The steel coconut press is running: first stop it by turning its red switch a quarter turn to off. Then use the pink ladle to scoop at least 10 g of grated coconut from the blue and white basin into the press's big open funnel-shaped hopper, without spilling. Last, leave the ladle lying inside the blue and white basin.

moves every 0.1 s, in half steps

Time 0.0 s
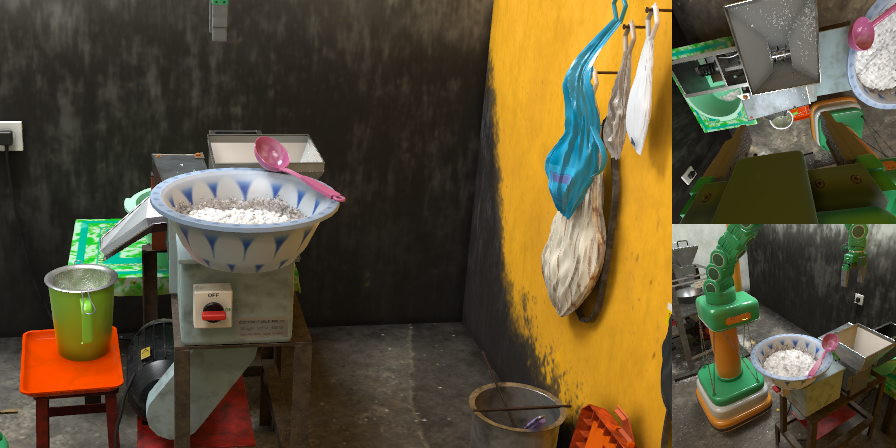C520 R440589769499600500517500401094e395501723

hold
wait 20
R495502481500500500460
R490504457500500500460
R482510424500500500460
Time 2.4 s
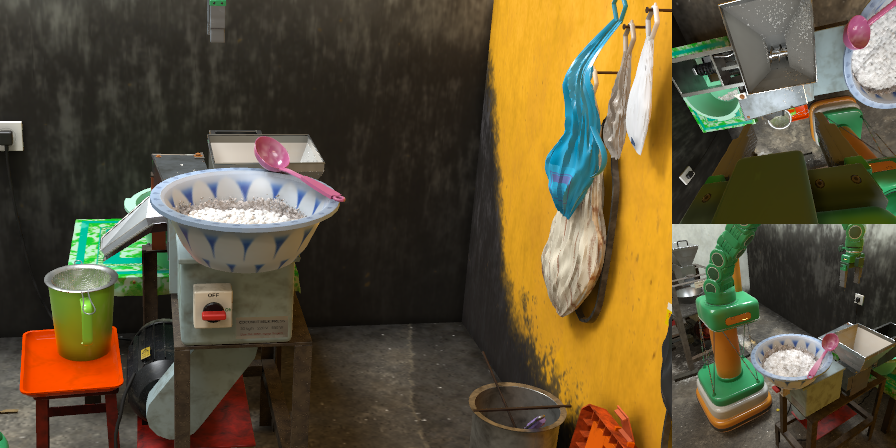C520 R439590765499600500516500401071e393499720

R477514398500500500472
R475516381
R474520377
R473522373
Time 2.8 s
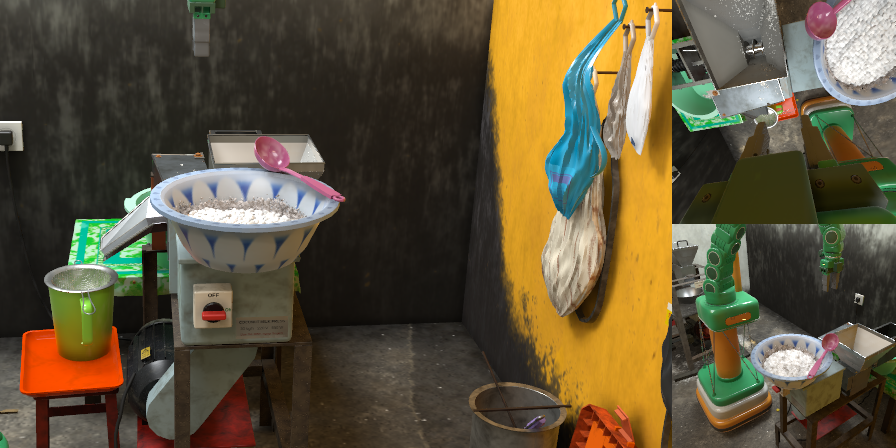C520 R434594740500600500516500401043e389492702

R475526372
R478528374
R480532373
R481534373
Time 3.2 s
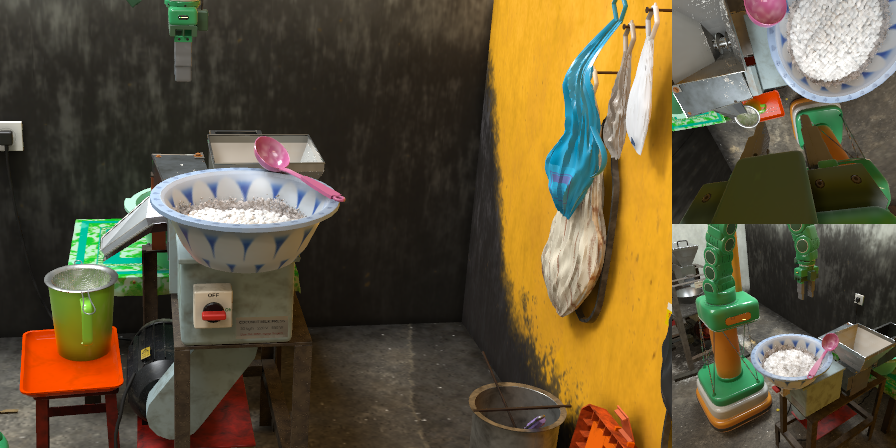C520 R429600713500600501517501401043e386489682

R482538375
R486540376
R484544374497500503500
R487548378498496511500e531526406
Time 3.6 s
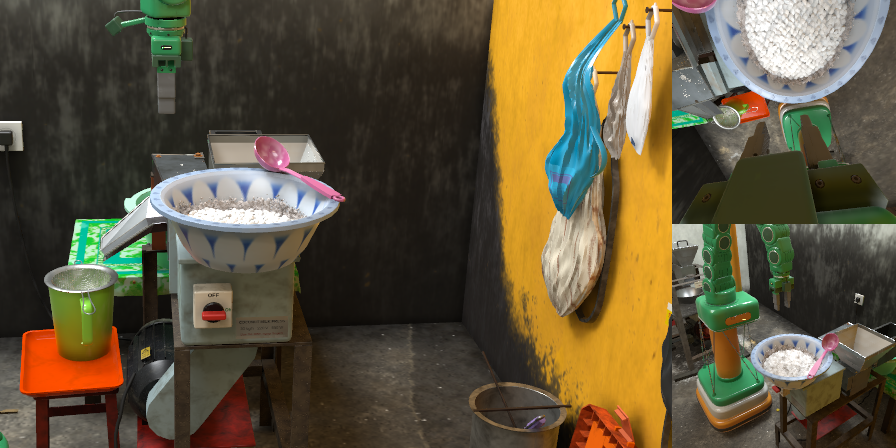C520 R425609685499600500517501401043e386491664

R485554380499494523500
R486554390505492536500
R488554400511488545500
R490554410518490547500
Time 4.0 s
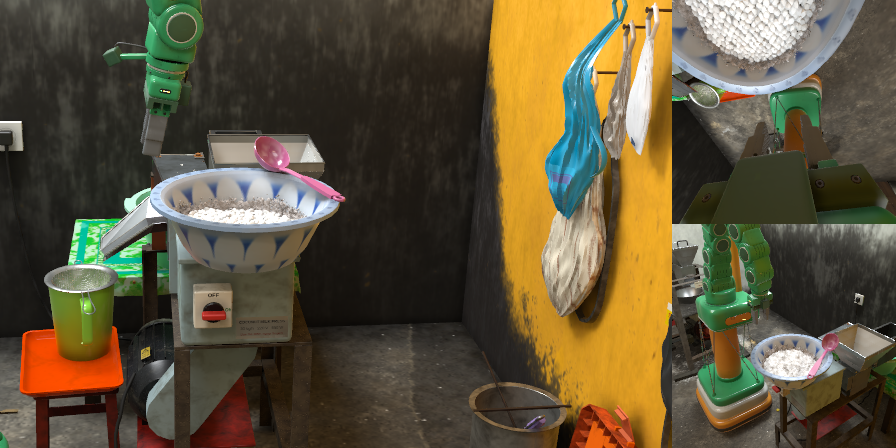C520 R422621662475597505522511403043e401502639

R493556421523492546500
R497554429527494543500
R500552440531498536500
R505552452534502529500
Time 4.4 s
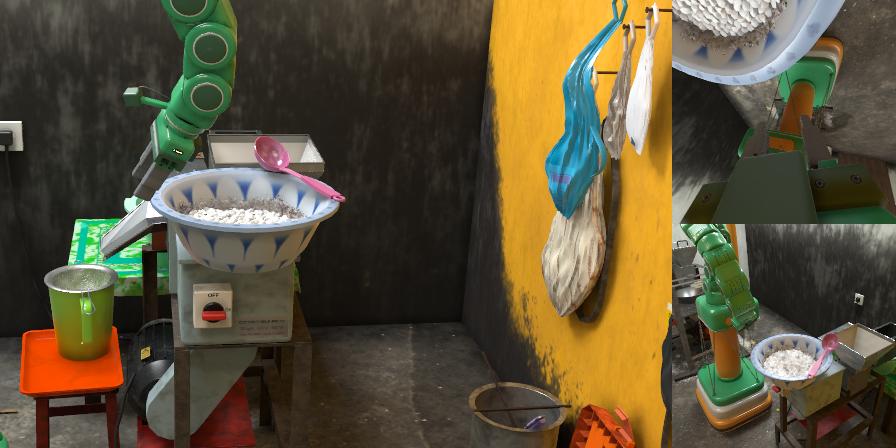C520 R420633647446581522519538409043e417524615

R508552455535504524500
R507550461533506519500
R508544473530508513500
R512538483527508508500
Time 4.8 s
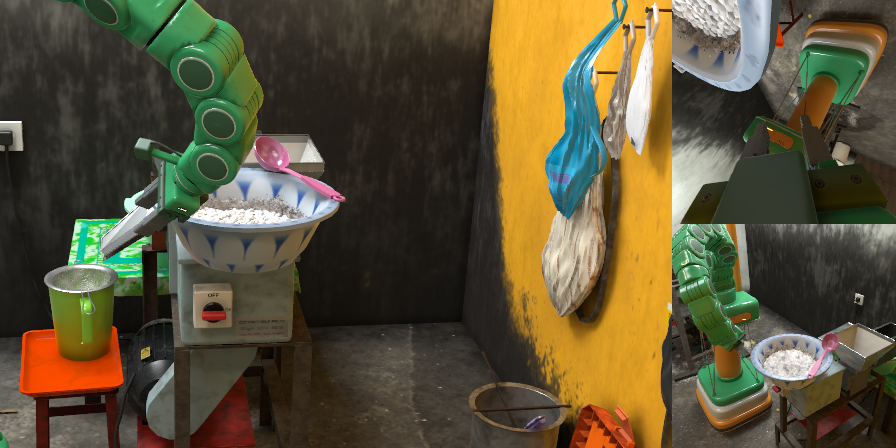C520 R422643639437564544508562422043e424545602

R513538487526508506500
R509534486526508506500
R511536485526508506500
R515538492528512504500e527570483
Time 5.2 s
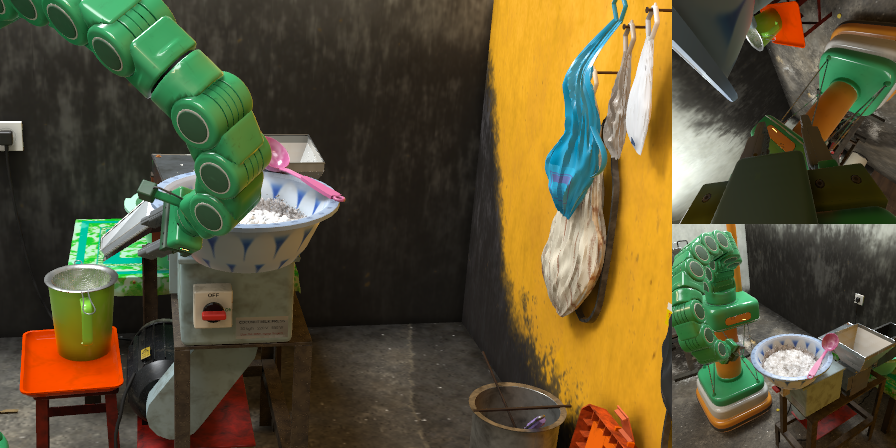C520 R425651636438550560499577436043e428561599

R520542497531516499500e524572472
R520544499533518498500e520578464
R523544501532518496500e520582464
R525546500534520496500e515588461
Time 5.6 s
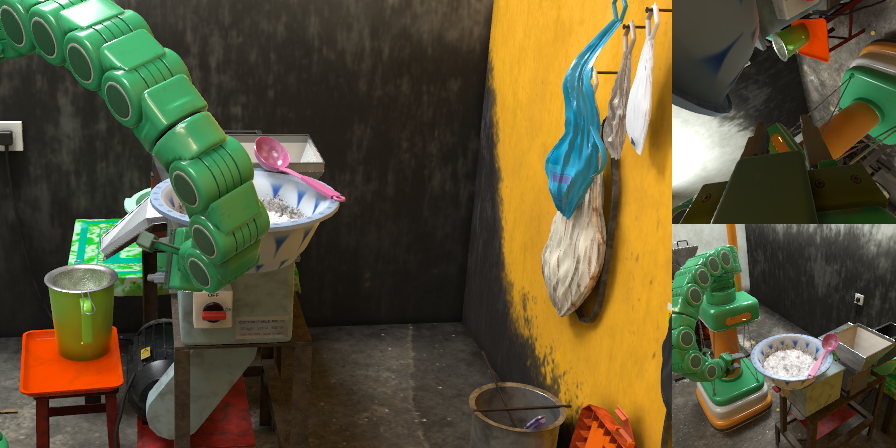C520 R429660636447534578493590457043e434578592

R531552509535526492500e508596455
R537560516536532487500e500606451
R540562519538534487500e497614453
R546570528532532486500e504618464
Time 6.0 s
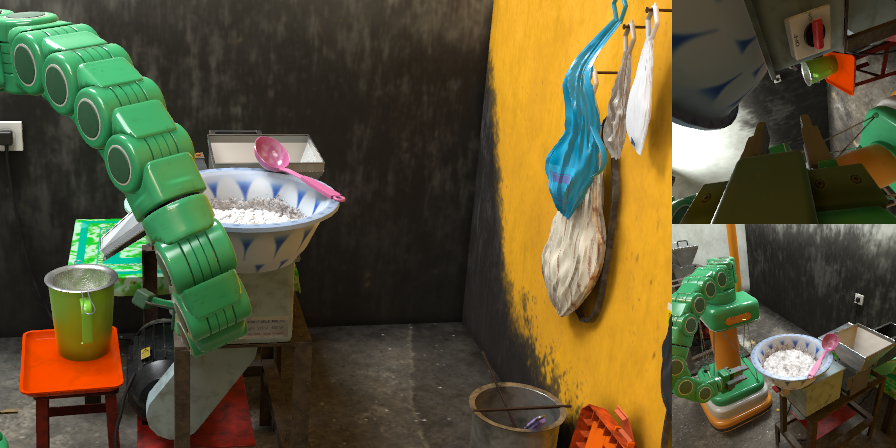C520 R437673639467512594494599485043e435602583

R551580539526528488500e509616479
R550584554518522491500e514612505
R547582565507514494500
R536568563501508498500
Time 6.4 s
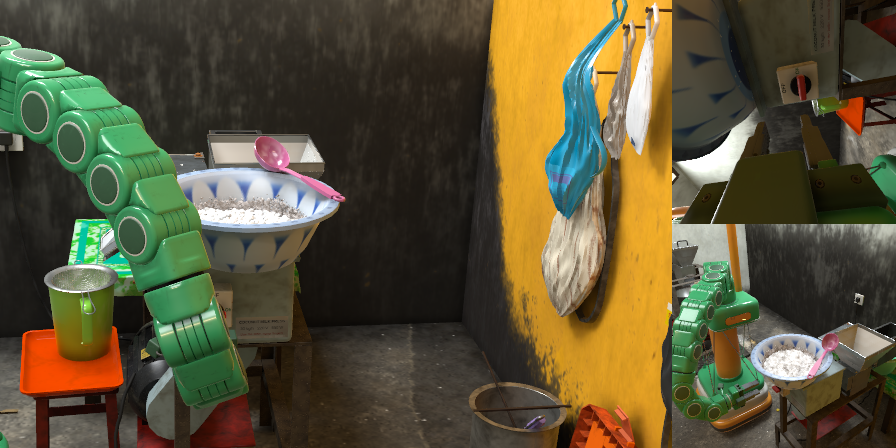C520 R448691650481500598500600501043e439627585

R522548550e513546528
R514526532e508520508
hold
hold
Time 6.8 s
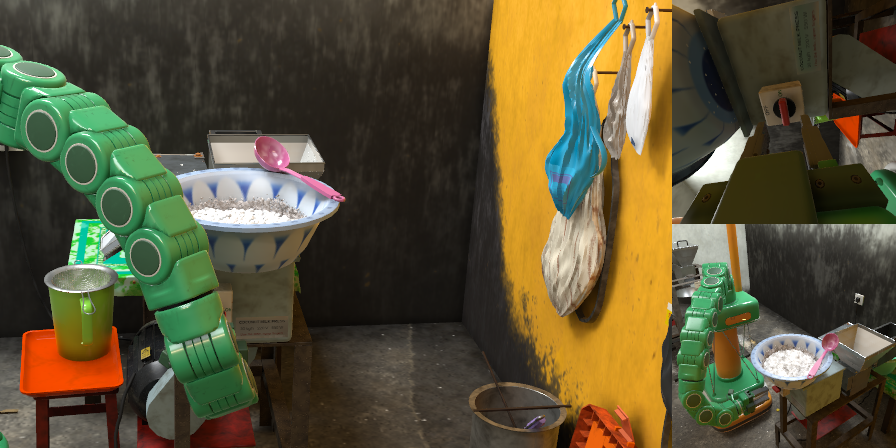C520 R451698658483499599500600501043e440634589

hold
hold
hold
hold
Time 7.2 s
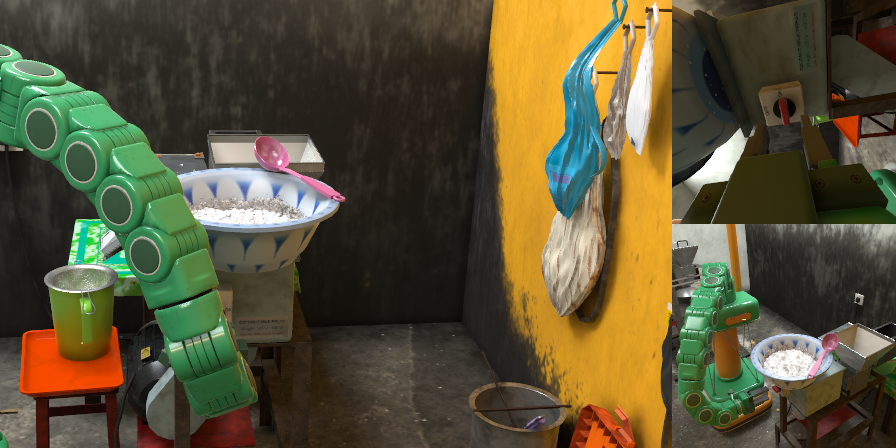C520 R451697658483500599500600500043e440633589

hold
hold
hold
hold
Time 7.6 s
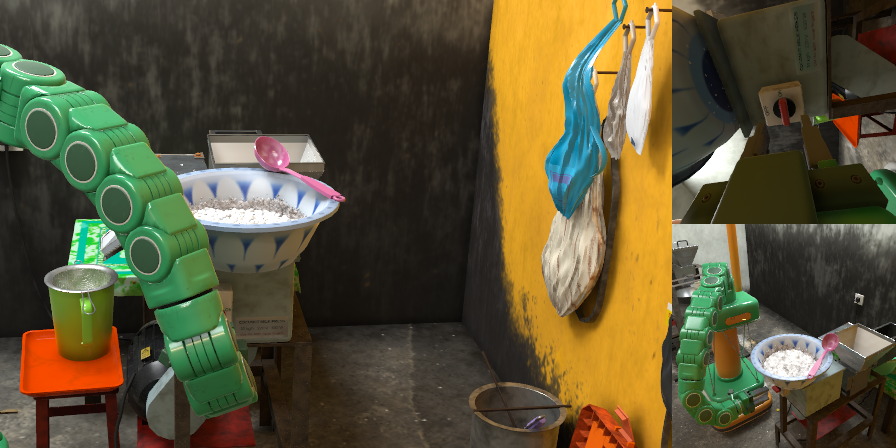C520 R451697658483500599500600500043e440633589

hold
hold
hold
hold
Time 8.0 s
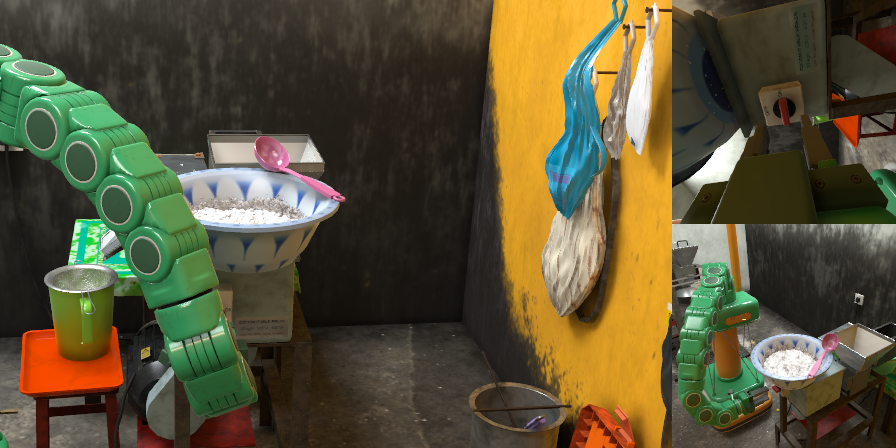C520 R451697658483500599500600500043e440633589

hold
hold
hold
hold
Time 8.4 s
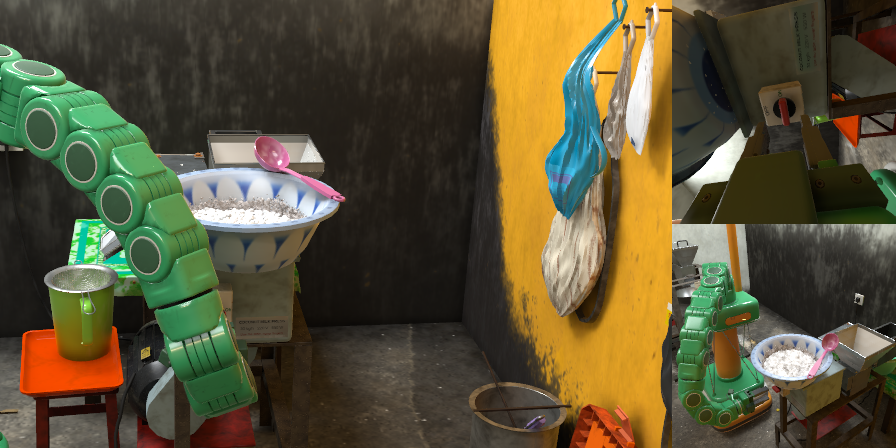C520 R451697658483500599500600500043e440633589

hold
hold
hold
hold
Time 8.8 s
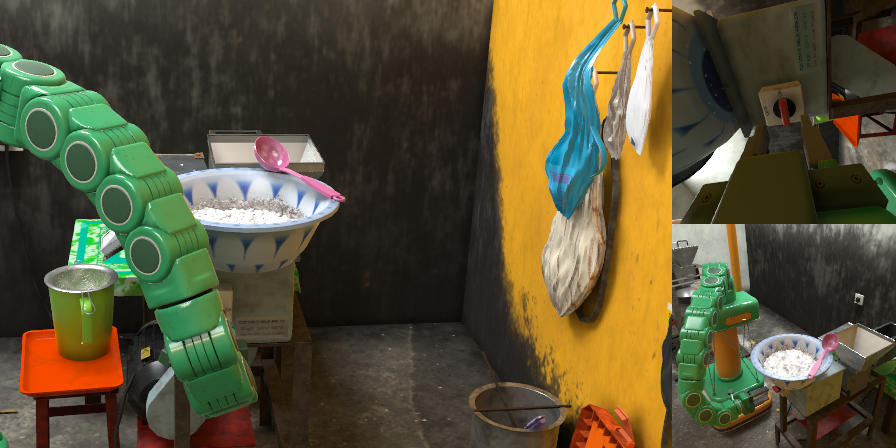C520 R451697658483500599500600500043e440633589

hold
hold
R497500515500500500490e502498501
R495500530e503496505
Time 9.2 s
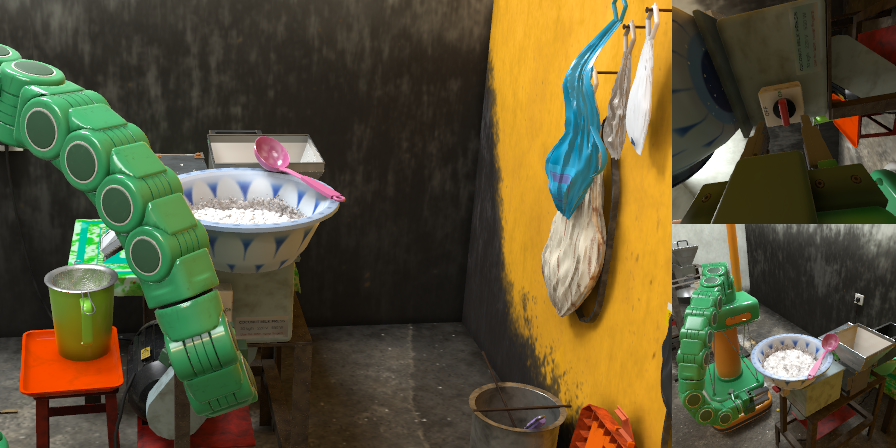C520 R450698659483500599500600500040e440633589

R493500539e506494515
R492498543
R494500534
R497500521498502500466
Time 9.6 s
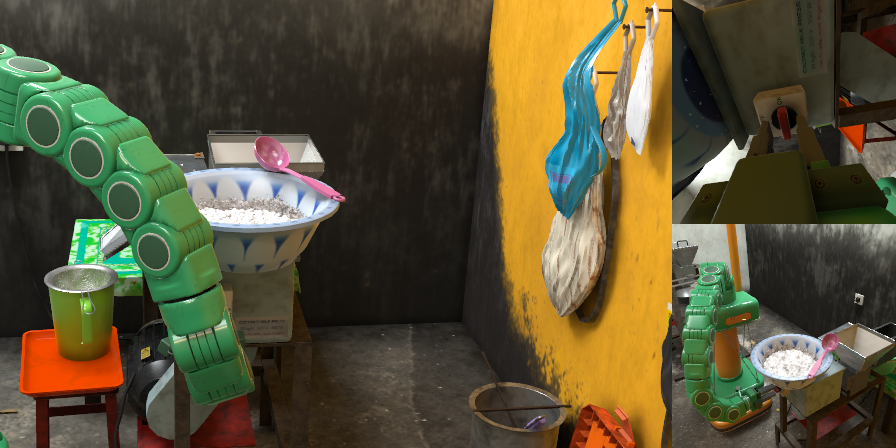C520 R449698667483499599500600501033e442633593

R498500511
R499498504500500500500
hold
R499498502501500498500
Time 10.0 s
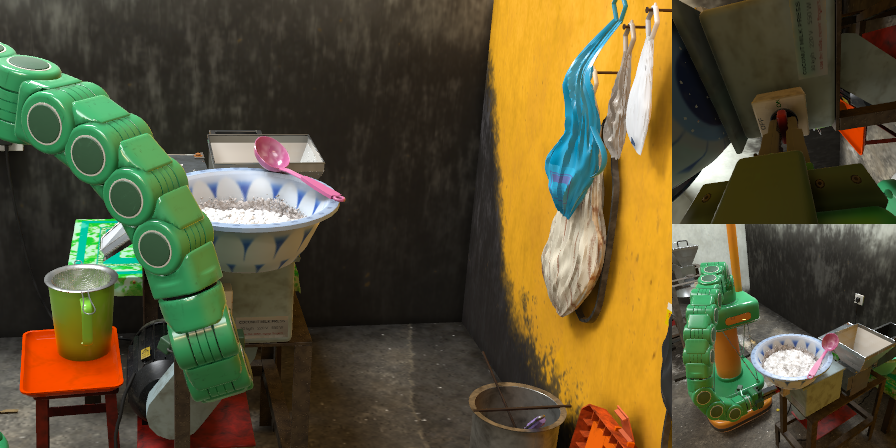C520 R449698669484500599500600500012e442632594

R499498502503500485500
R499498502505500468500
R499498502509498444500
R499498502513498425500
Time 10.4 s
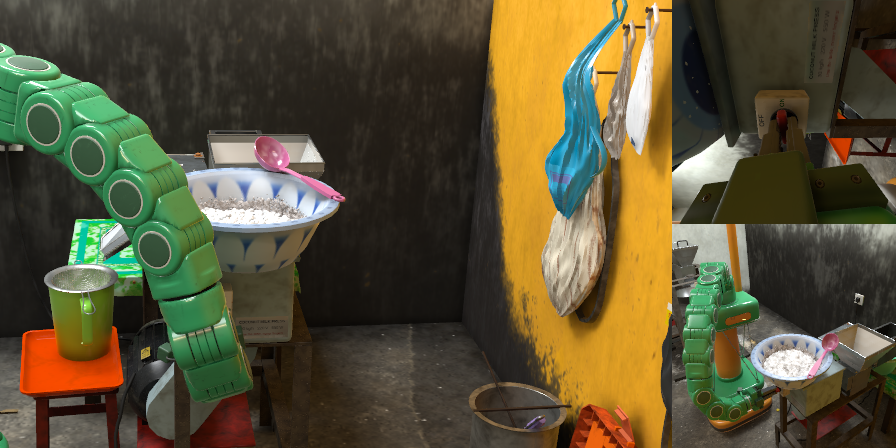C520 R449698669484500599524597504012e442632593

R498498500513498417500
R498498500514498414500
R498498500514498412500
R498498500514500412500
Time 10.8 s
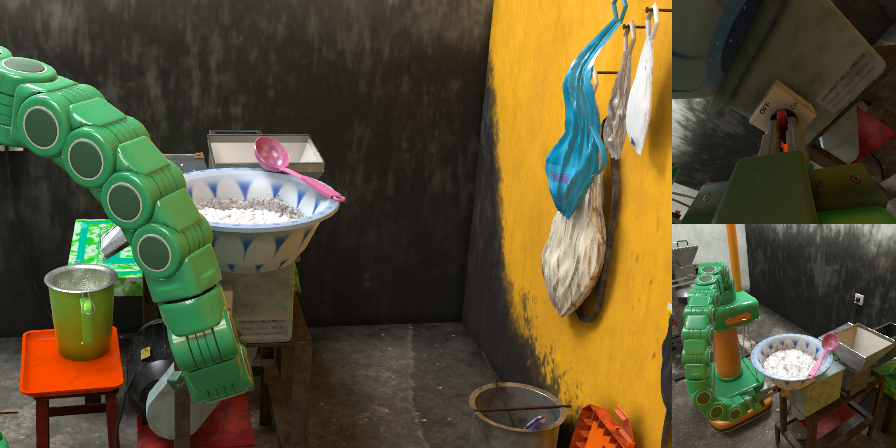C520 R449698669484500599578562513012e442633593

R498498500512500415500
R498498500511500419500
R498498500510500438500
R498498500506500457500
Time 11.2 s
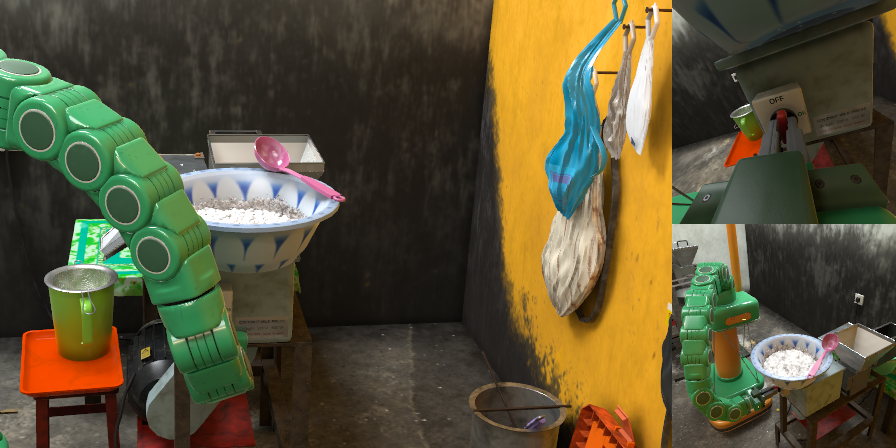C520 R449698669484500599598508516012e441633591

R498498500503500479500
hold
hold
R498498500501500496524
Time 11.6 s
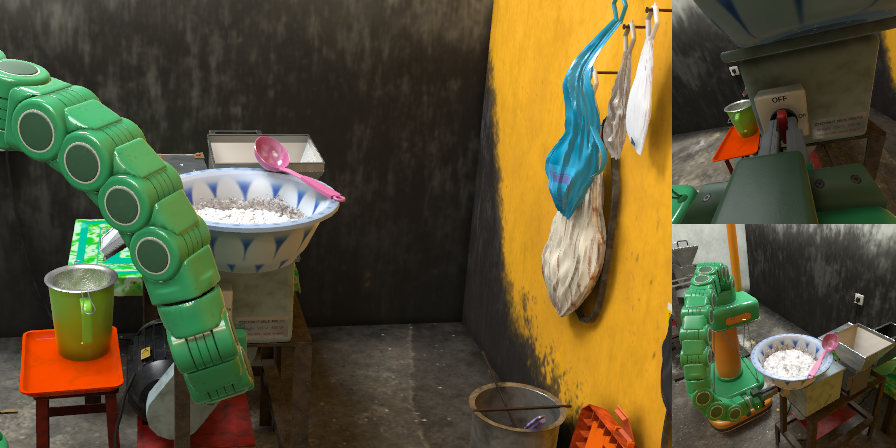C520 R449698669484500599599500516012e441633591

hold
hold
R498498500500500498500
R500500498
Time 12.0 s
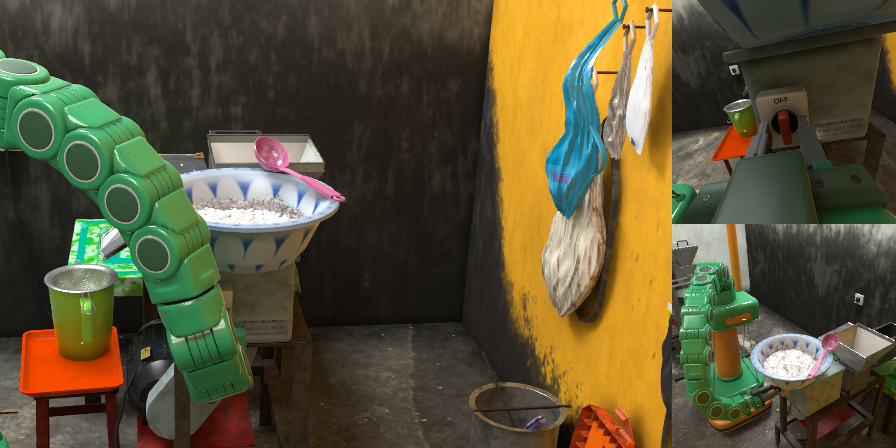C520 R449697669484500599599498516036e441633591

R502500491
R502498481500498500500
R503490460496492499500
R505478437489486498500
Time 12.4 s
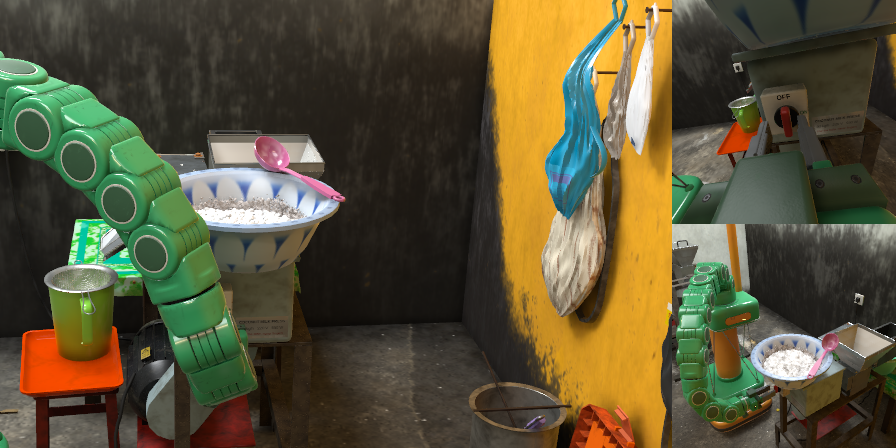C520 R449696662480503598598498520036e441631589

R504458417481474496500
R504442406472466496500
R506426406464464496500
R507414410462464495500
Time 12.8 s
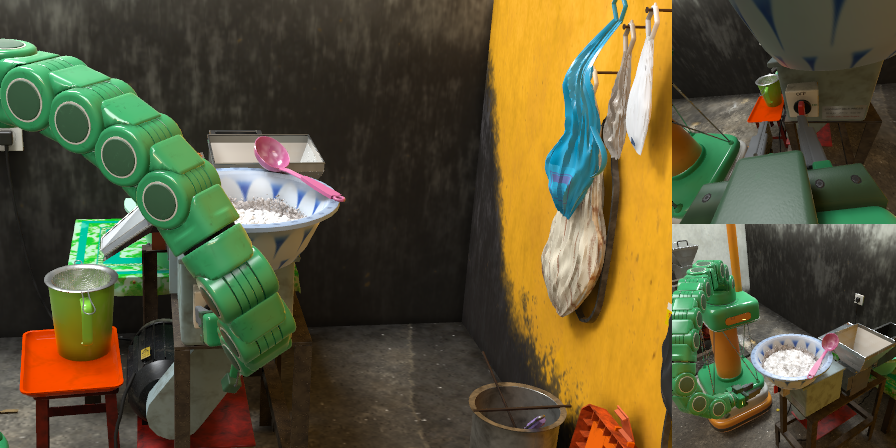C520 R450683642458525587590503543036e445610583

R511408417461466493500
R517402426461470491500
R522400439460474489500
R527400450460480487500
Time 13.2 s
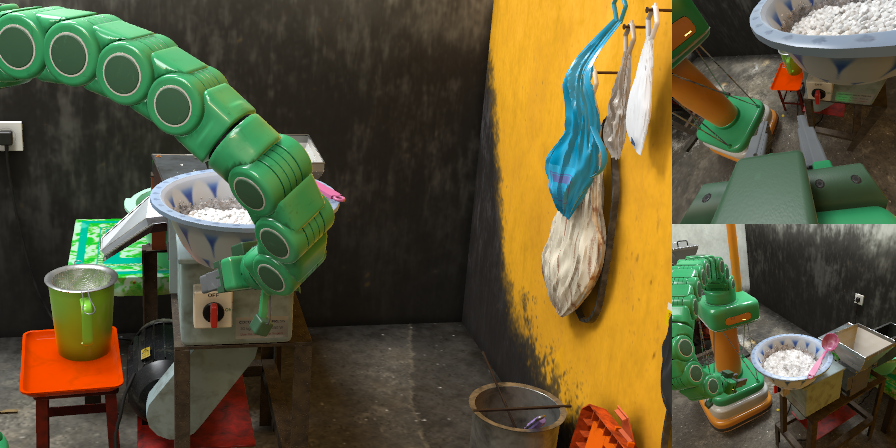C520 R455662627445552566581511558036e448578587

R534400469461484485500
R538402489463486482500
R544406510465490482489
R553412539466494479500
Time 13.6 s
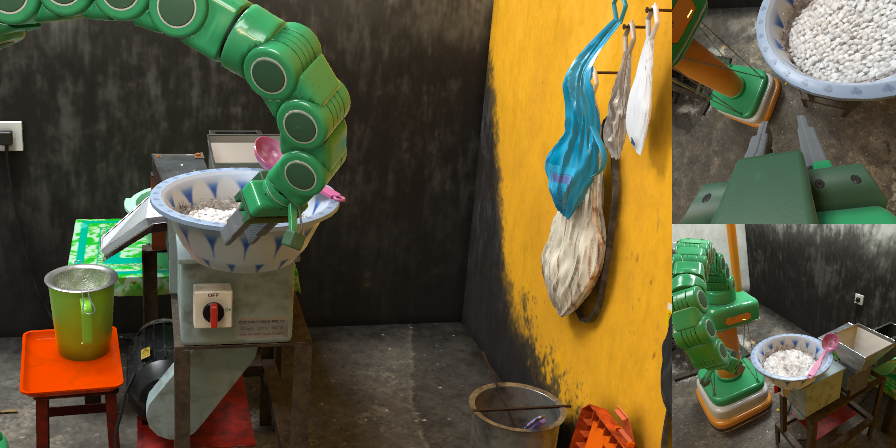C520 R464641626449574544578517561036e447549602

R555428567471496480500
R553442592480498486500
R548460612492500494500
R546472623
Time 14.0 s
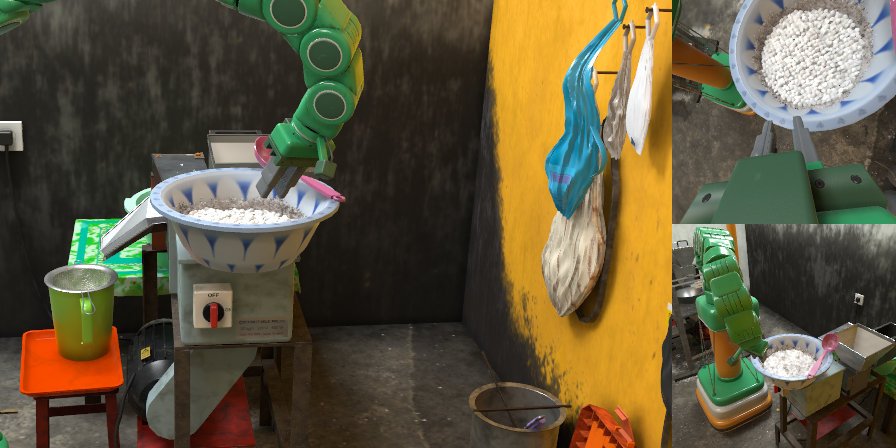C520 R475629648456584532578518560025e447536624

R541482626500502498500e518516568
R538492624e520526565
R537502625e526534566
R535508625
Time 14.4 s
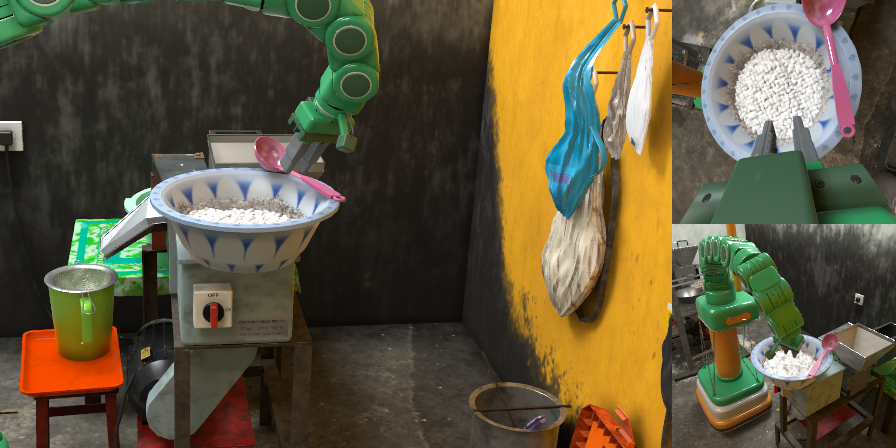C520 R484628675457584532578518559025e452541639

R528512623
R522524616
R516528599
R509524572
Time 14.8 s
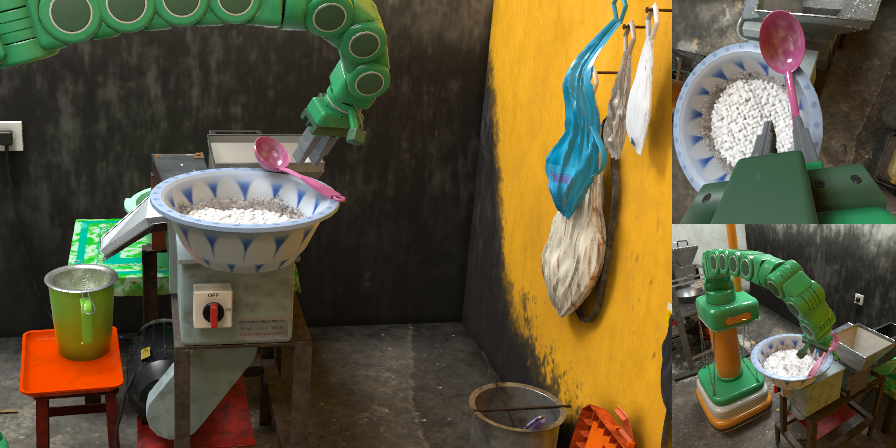C520 R488632699456584532578518560025e457552654

R504518542
R502510516
R500504502502500500500
hold
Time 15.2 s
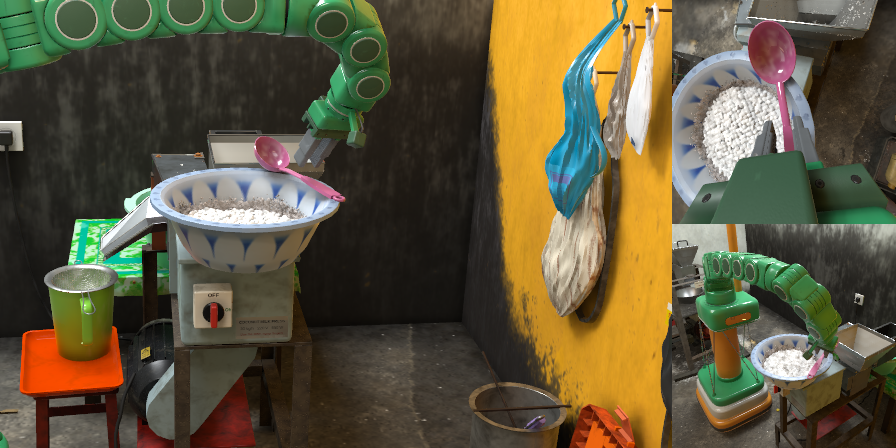C520 R488634702456584533578518560025e458555657

hold
hold
R495506505
R488516509
R481526513
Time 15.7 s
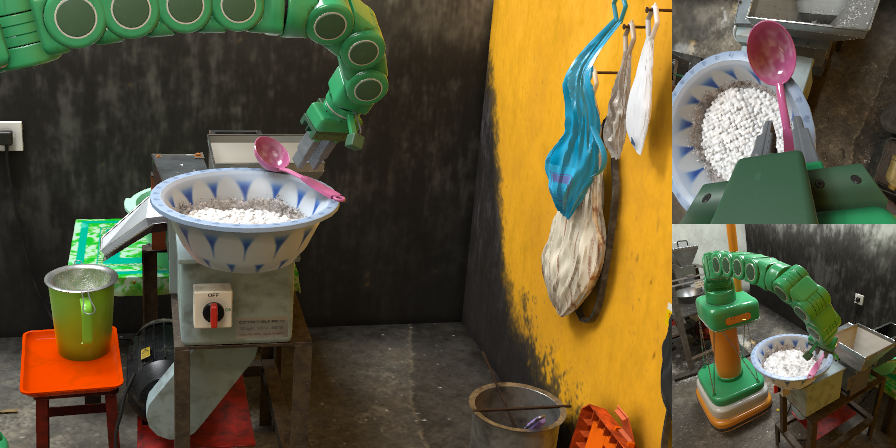C520 R487636703457584533578517560025e457555657

R477532514
R481530515
R484524510
R487518505
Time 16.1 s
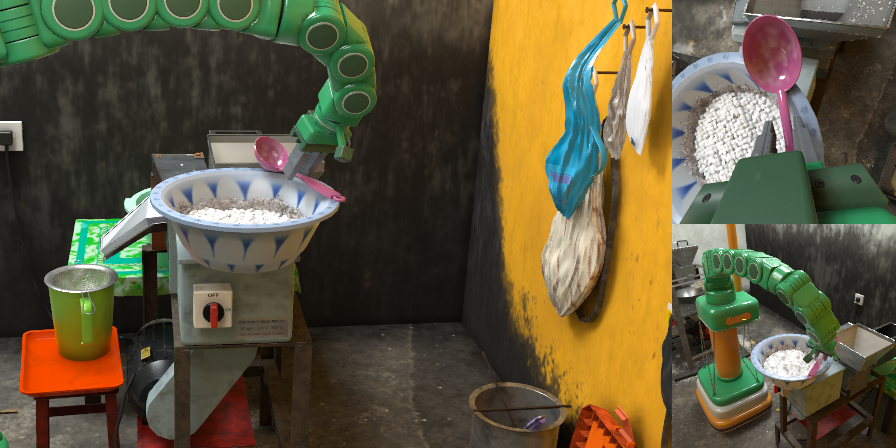C520 R482642706456584533578518560025e455556660

R494510501500500500475
R498504500
hold
hold
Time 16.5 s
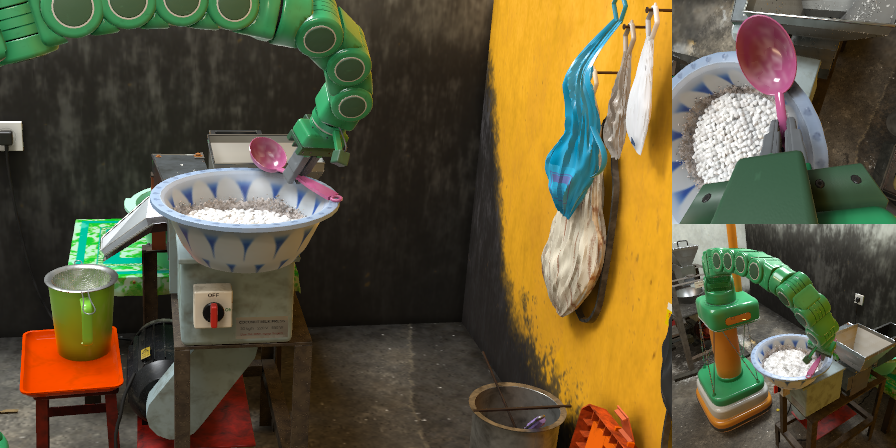C520 R481643706456584533578518560009e455556661

hold
hold
R500492500
R498482500498502500500
R493466496490504500500
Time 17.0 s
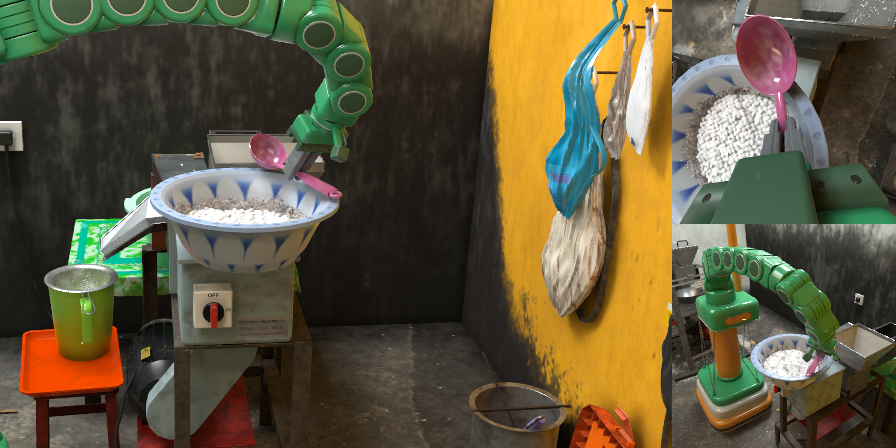C520 R481641706456584532579519558008e454554661

R487452489478506501500
R478450479455510503500
R470454470435516503500
R464460463421516499500
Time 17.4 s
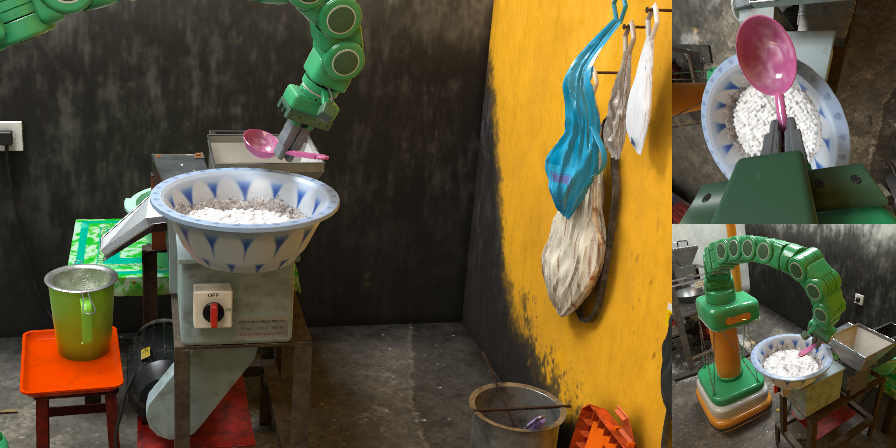C520 R476631701458591503584538540008e448543671

R468462460418512493500
R470462460421508488500
R474464459426504483500
R476462452426496477500e438496600
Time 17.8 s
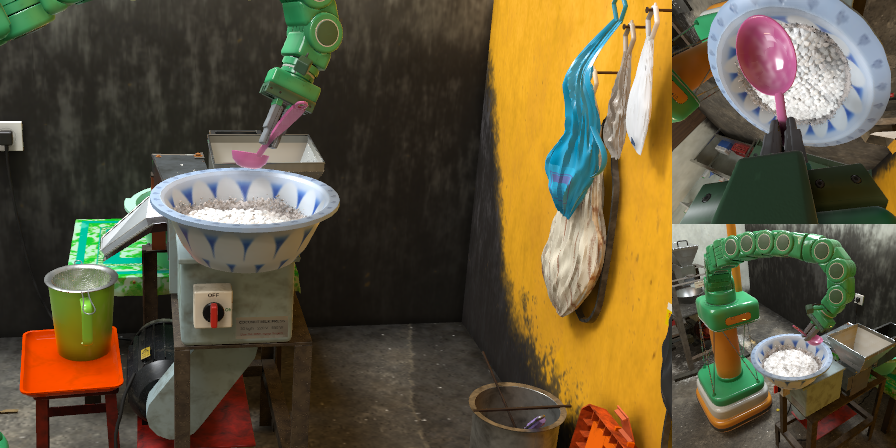C520 R470623692467583455590542512008e438540692

R478458444425488471500
R492462440427478464500
R511472436434466458500
R535484442446454455500
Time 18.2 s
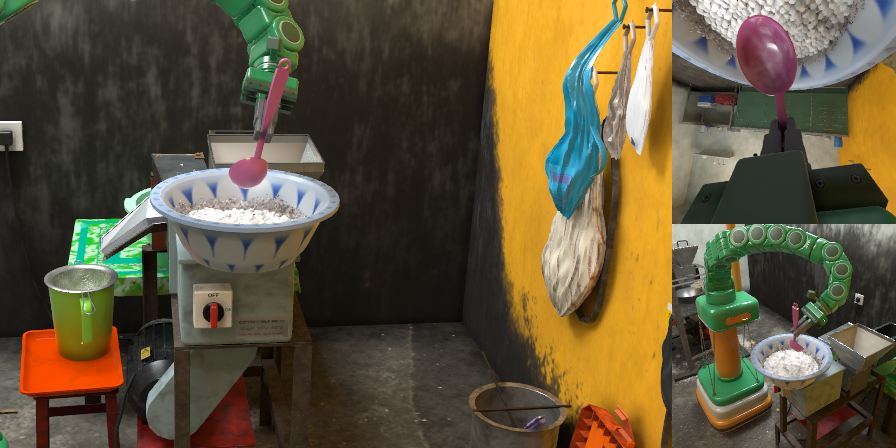C520 R470617679501555416597520515008e419542711

R554502452457444457500
R556514468473442463500
R547520482486448475500
R541520492493452481500
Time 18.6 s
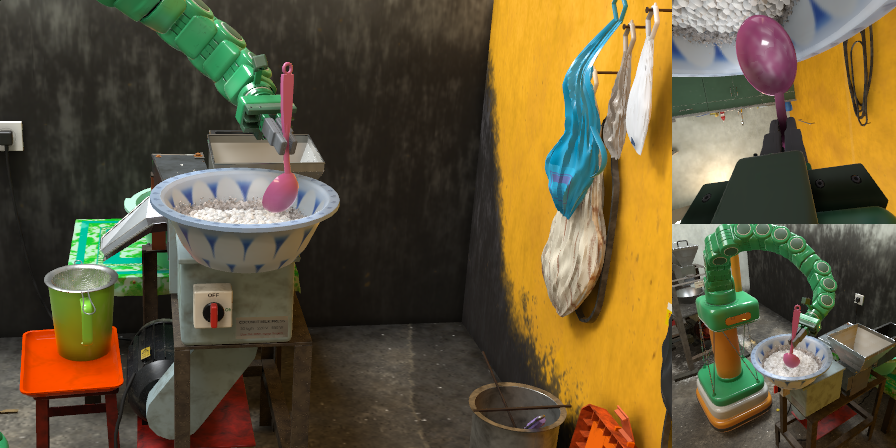C520 R482620673545534418587503549008e400553719

R533520498496458484500
R523522501500464490500
R515518503502472493500
hold
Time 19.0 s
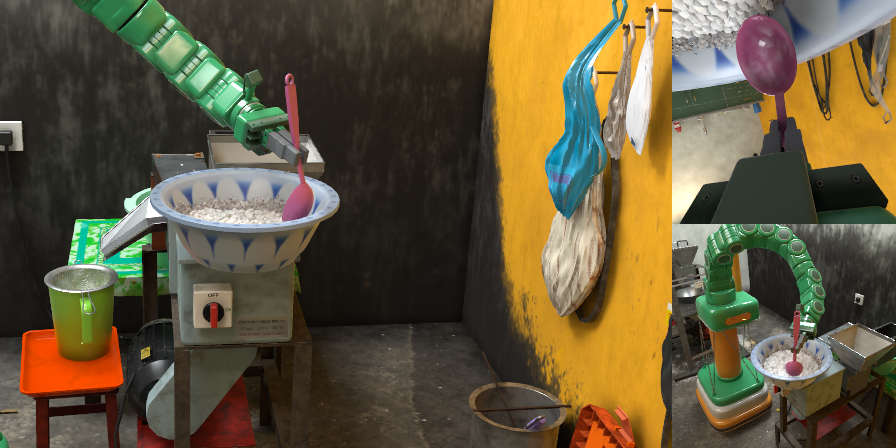C520 R486624673566529431573496568008e392558722

R500502500500496500500
hold
hold
hold
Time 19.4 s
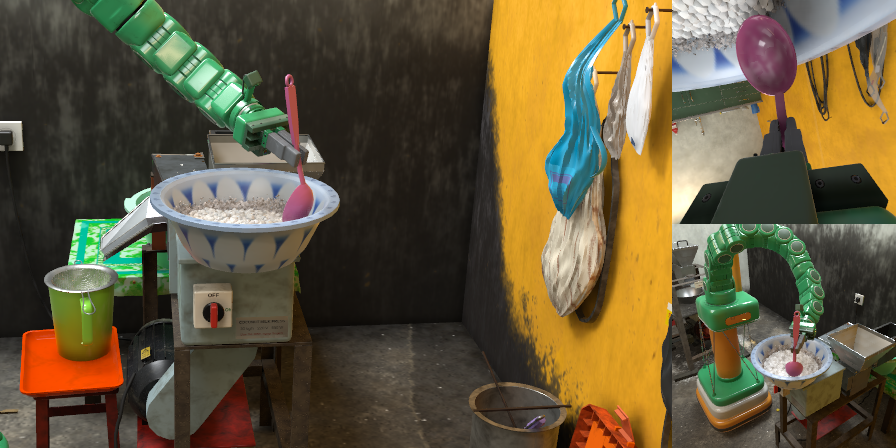C520 R486624673566529431573497569008e391559723

hold
hold
hold
hold
